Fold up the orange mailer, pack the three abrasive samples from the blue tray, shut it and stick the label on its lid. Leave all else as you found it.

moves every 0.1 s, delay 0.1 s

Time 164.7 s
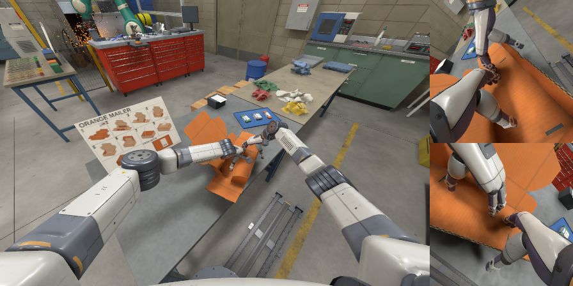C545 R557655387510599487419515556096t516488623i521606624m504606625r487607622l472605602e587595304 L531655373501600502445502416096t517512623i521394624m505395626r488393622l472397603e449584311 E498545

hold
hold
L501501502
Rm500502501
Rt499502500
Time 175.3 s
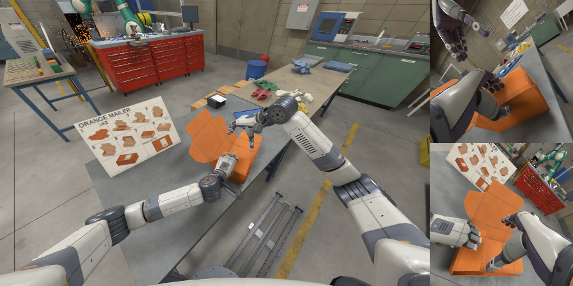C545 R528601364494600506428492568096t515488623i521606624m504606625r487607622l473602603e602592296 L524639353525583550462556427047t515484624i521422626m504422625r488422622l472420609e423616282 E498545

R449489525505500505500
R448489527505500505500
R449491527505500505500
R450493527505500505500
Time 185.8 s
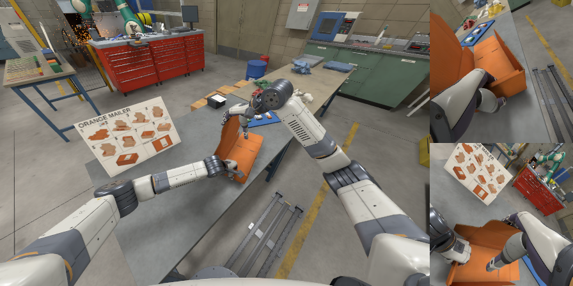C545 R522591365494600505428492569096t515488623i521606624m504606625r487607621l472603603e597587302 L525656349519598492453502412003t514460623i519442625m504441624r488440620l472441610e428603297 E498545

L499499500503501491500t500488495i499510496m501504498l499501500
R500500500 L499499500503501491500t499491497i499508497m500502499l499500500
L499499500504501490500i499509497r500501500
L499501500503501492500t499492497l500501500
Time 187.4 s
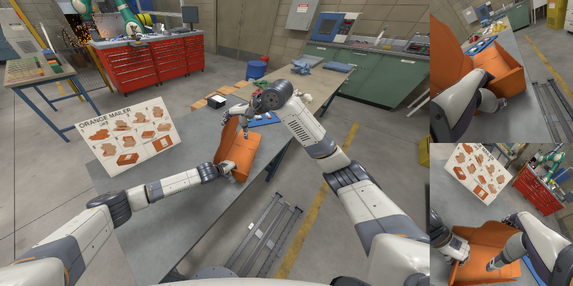C544 R522591366494600506428492569096t515488623i521606624m504606625r487607621l472603603e597587303 L526657350534594501452519415005t515462623i521442626m505442625r488441621l473444609e423608292 E498545

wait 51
R491502510501498501500 L498513499495498496500t501489496i499508497m500501499
R483501517502497502500 L499510500496497496500t502481492i499513495m500504498r500501500l500501500e499503497
R482493517502497502500 L500506500496496496500t503477490i499515494m500505498r500502499
R489485511501498502500 L498503500496496496500t503476489i499516493m500505498
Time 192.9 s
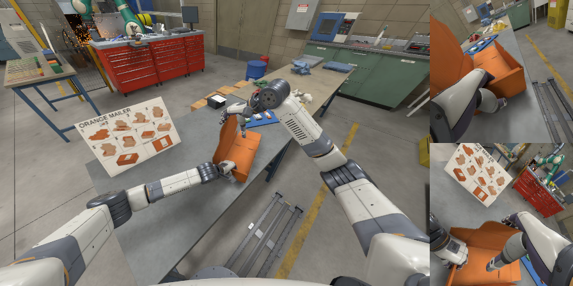C545 R519590368493600507427490567096t515488623i521606624m504606625r487607621l472603603e594587305 L526657350534594501453518414005t515462623i521442626m505442624r488440621l473444609e423608292 E498545

R505482501 L488503497497500496500i499517493l501502499
R519485492500500500500 L477504495498505496500m500505498
R534491484499500498500 L469504495498507497500t502477490
R542498480498500498500 L468505495498508497500
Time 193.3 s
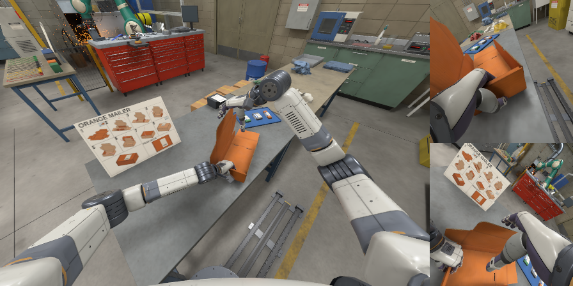C545 R520584369491599508426488566096t515488623i521606624m504606625r487607621l472603603e594584306 L522656349536593500452518414004t516461623i522442626m504442624r488442620l473445609e419606291 E498545

R547502479498500498500 L467505496498509498500
R547504477498500498500 L468505495498509499500
R540512469498498499500 L467506496498509499500
R532521461499496500500 L468505495498509498500e475469506
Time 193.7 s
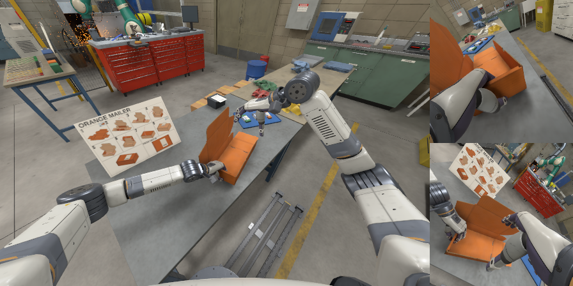C545 R537584360494600506425492566096t515488623i521606624m504606625r487607621l472603603e607584297 L510656347536593495442517420004t516461623i522442626m504443624r488442620l473445609e408598292 E498545

R528526456500495500500 L466505496498509498500e477464508
R527527455500494501500 L467505496498509498500e481463509
R528527455500494501500 L466506497498508499500e484470505
R528527456500495501500 L467506498498508499500e484485496
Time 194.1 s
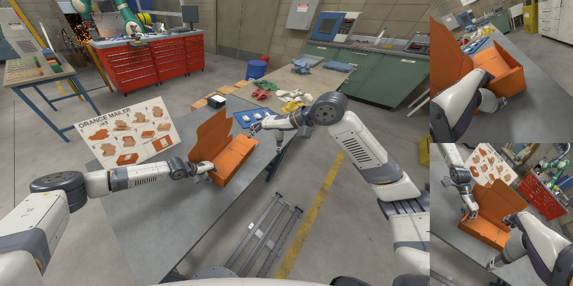C545 R549592344493600506422491561096t515488623i521606624m504606625r487607621l472603603e622587278 L499656346535593490433518428004t516461623i522442626m504443624r488442620l473445609e399585295 E498545

R524523462500496501500e532475443 L472505497498507499500
R519520468499496501500e528464451 L476505496498507499500
R517518472499496500500e524457457 L478505496497506498500
R515516475500497500500e516466463 L480505497497505498500
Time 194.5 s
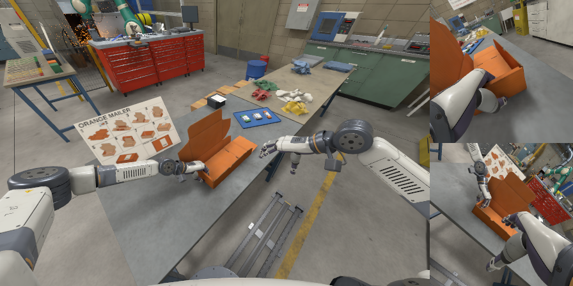C545 R559602328491599506418489556096t515488623i521606624m504606625r487607621l472603603e635578254 L487656345533594487425517436004t516461623i522442626m504443624r488442620l473445609e393581293 E498545

R513514478500497500500e508488467 L483505497498504498500
R512514480500497501500e498515470 L484505498498504499500
R512514480e492530469 L484505498497504499500
R516516475499497500500e488537461 L481505498497505499500
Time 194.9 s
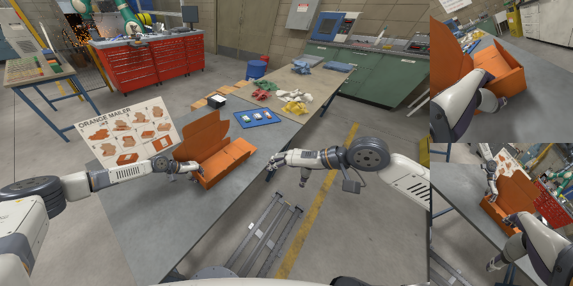C545 R564606319491599506416489553096t515488623i521606624m504606625r487607621l472603603e639572241 L482656345533593485422518440004t516461623i522442626m504442624r488442620l473444609e390584288 E498545

R521520466500496500500 L475505497498507499500
R526525457500495500500 L476505497498507499500
R528528454500495500500 L485504497
R527527454500494500500 L495504498
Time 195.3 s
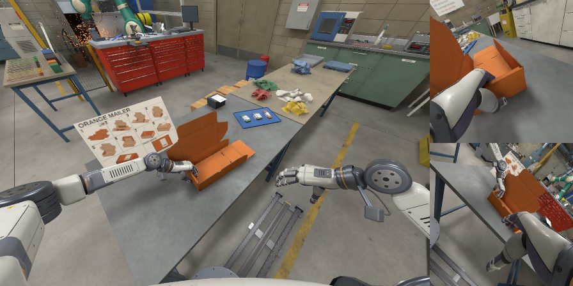C545 R572615305489599506413487548096t515488623i521606624m504606625r487607621l472603603e632588221 L473656344530594482416517448004t516461623i522442626m504442624r488442620l473444609e388585285 E498545

R527528455500494501500 L498504499497500498500t501477490l502501500
R527527456500494501500
R528528455499494501500
R522522464499495500500e474503468 L499505499
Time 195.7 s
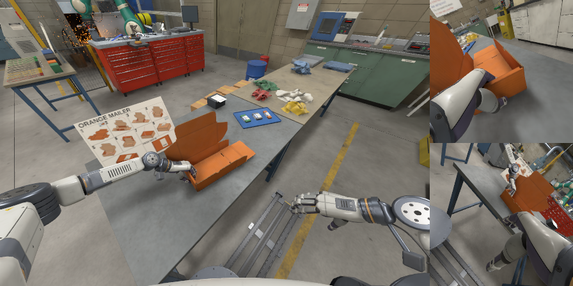C545 R582624290488599507410486542096t515488623i521606624m504606625r487607621l472603603e618595198 L472656344531593481416518449004t516461623i522442626m504442624r488442620l473444609e388586284 E498545

R511512481e485504484
R502504496
hold
hold
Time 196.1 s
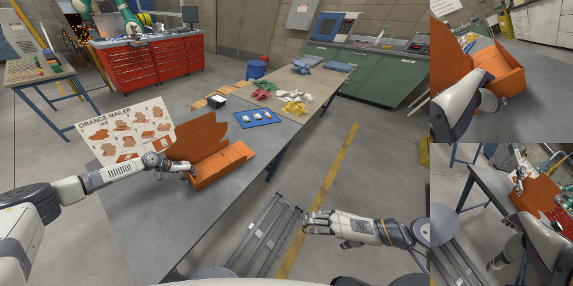C545 R589631278487599506408486538096t515488623i521606624m504606625r487607621l472603603e612595190 L472656344531593481416518449004t516461623i522442626m504442624r488442620l474444609e388586285 E498545

hold
hold
R499499500
hold
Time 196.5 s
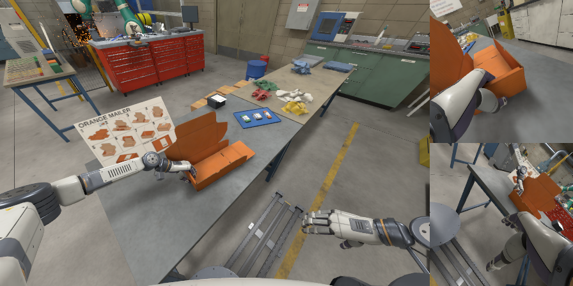C545 R589631278487599505408486538096t515488623i521606624m504606625r487607621l472603603e612595190 L472656344531593481416518449004t516461623i522442626m504442624r488442620l474444609e388586284 E498545

Li497518493l500501499
R499500501
hold
hold
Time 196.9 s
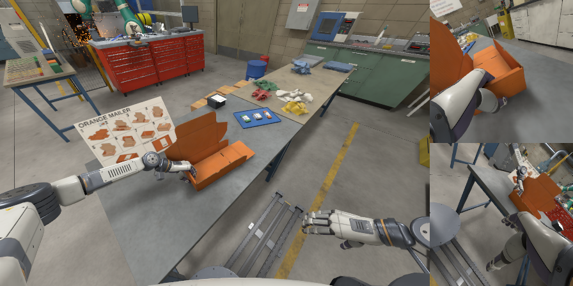C545 R589631278487599505408486538096t515488623i521606624m504606625r487607621l472603603e612595190 L472656344531593481416518449004t515461623i520442626m504442624r488442620l473444609e388586284 E498545

hold
hold
Lm500506497l501500500 B500499501
L499505498 B501499502
L500504497498500499500 B502498503
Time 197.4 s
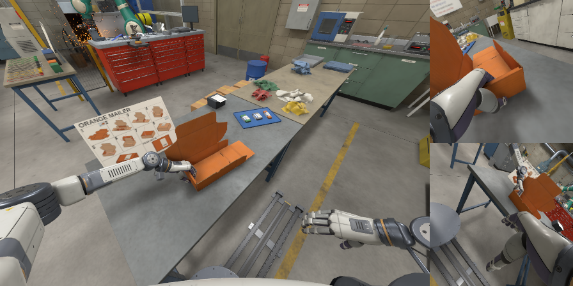C545 R589631278487599505408486538096t515488623i521606624m504606625r487607621l472603603e612595190 L472656344531593481416518449004t515461623i519442626m504442624r488442620l473444609e388586285 E498545

L500505498498501499500 B502498504
L501504497i501517493l499500500 B503497505
L501504497497501499500 B503497506
L502504497497501499500 B503496507
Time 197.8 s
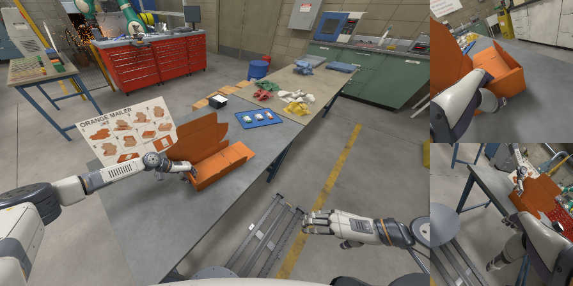C545 R589630278487599505408486538096t515488623i521606624m504606625r487607621l472603603e612595189 L472656343530593481415518450004t515461623i520442626m504443624r488442620l472444609e388586285 E498545

L503504496497502499500 B504495508
L503504495498502499500l501501500 B505495509
L503505495498502499500 B505495510
L503505495498502499500 B505494511
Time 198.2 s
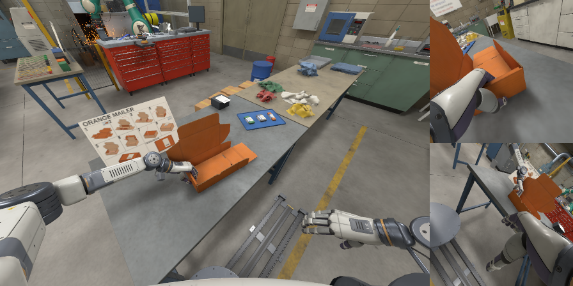C545 R589631278487599505408486538096t515488623i521606624m504606625r487607621l472603603e611595189 L473656342530593480414517452004t515461623i521442626m504443624r488442620l472444609e388586285 E498545

L503504495497502499500 B505493511
L504504495497502499500 B506492512
L504504494497503498500 B507492513
L504504494498503498500 B507492514
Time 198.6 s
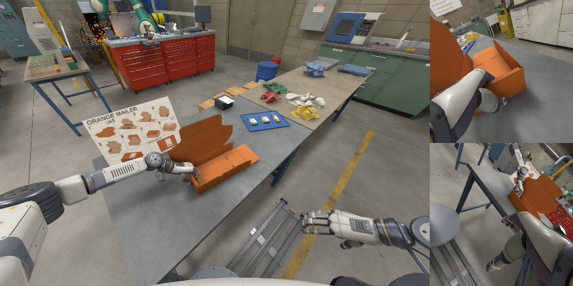C545 R589631278487599505408486538096t515488623i521606624m504606625r487607621l472603603e611595189 L475656341529593479412517455004t515461623i521442626m504443624r488442620l472444609e389586286 E498545

L504504494497503499500 B507491515
L504504493497503499500 B507490516
L504504493497504499500 B507490516
L504504493498504499500 B508489517
